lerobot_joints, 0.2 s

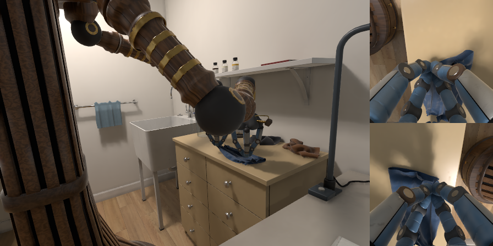R joints 60 39 -89 103 40 -101 -97, 605 -233 205, 0 0 -100, -70 71 0, 2, tips 0 -11 182, 12 1 182, -1 11 181, -12 -1 181. L joints 17 76 -114 92 74 -67 -54, 606 -34 206, 0 0 -100, 71 70 0, 0, tips 0 9 181, 10 -1 181, -2 -9 183, -14 -2 181. Torso joints 463. Base. Camera 0 -781 494, 48 86 -18, 86 -50 -7
{"right_j1.pos": 59.5, "right_j2.pos": 39.5, "right_j3.pos": -89.0, "right_j4.pos": 103.5, "right_j5.pos": 39.9, "right_j6.pos": -100.8, "right_j7.pos": -96.5, "right_grip.pos": 1, "right_thumb_x.pos": 0.0, "right_thumb_y.pos": -10.5, "right_thumb_z.pos": 181.8, "right_index_x.pos": 11.5, "right_index_y.pos": 0.7, "right_index_z.pos": 182.1, "right_middle_x.pos": -0.8, "right_middle_y.pos": 11.3, "right_middle_z.pos": 181.0, "right_ring_x.pos": -11.9, "right_ring_y.pos": -0.5, "right_ring_z.pos": 180.9, "left_j1.pos": 17.2, "left_j2.pos": 76.2, "left_j3.pos": -114.4, "left_j4.pos": 91.8, "left_j5.pos": 73.9, "left_j6.pos": -66.6, "left_j7.pos": -54.3, "left_grip.pos": 0, "left_thumb_x.pos": 0.0, "left_thumb_y.pos": 8.6, "left_thumb_z.pos": 180.9, "left_index_x.pos": 10.5, "left_index_y.pos": -1.5, "left_index_z.pos": 181.0, "left_middle_x.pos": -1.7, "left_middle_y.pos": -9.2, "left_middle_z.pos": 182.7, "left_ring_x.pos": -13.9, "left_ring_y.pos": -2.3, "left_ring_z.pos": 180.8, "t1.pos": 462.7, "forward.pos": 0.0, "left.pos": 0.0, "turn_left.pos": 0.0}

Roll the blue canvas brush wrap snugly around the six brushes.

{"right_j1.pos": 59.2, "right_j2.pos": 39.7, "right_j3.pos": -88.6, "right_j4.pos": 103.6, "right_j5.pos": 40.2, "right_j6.pos": -101.1, "right_j7.pos": -96.4, "right_grip.pos": 0, "right_thumb_x.pos": 0.0, "right_thumb_y.pos": -5.0, "right_thumb_z.pos": 177.9, "right_index_x.pos": 4.5, "right_index_y.pos": 0.7, "right_index_z.pos": 177.7, "right_middle_x.pos": 0.2, "right_middle_y.pos": 4.8, "right_middle_z.pos": 177.6, "right_ring_x.pos": -6.1, "right_ring_y.pos": 0.3, "right_ring_z.pos": 177.8, "left_j1.pos": 17.3, "left_j2.pos": 76.4, "left_j3.pos": -114.1, "left_j4.pos": 91.9, "left_j5.pos": 74.3, "left_j6.pos": -66.9, "left_j7.pos": -54.4, "left_grip.pos": 0, "left_thumb_x.pos": 0.0, "left_thumb_y.pos": -4.9, "left_thumb_z.pos": 173.3, "left_index_x.pos": -7.3, "left_index_y.pos": 0.0, "left_index_z.pos": 170.6, "left_middle_x.pos": -0.1, "left_middle_y.pos": 9.2, "left_middle_z.pos": 172.7, "left_ring_x.pos": 3.3, "left_ring_y.pos": -0.4, "left_ring_z.pos": 171.1, "t1.pos": 462.7, "forward.pos": 0.2, "left.pos": -0.1, "turn_left.pos": 0.0}
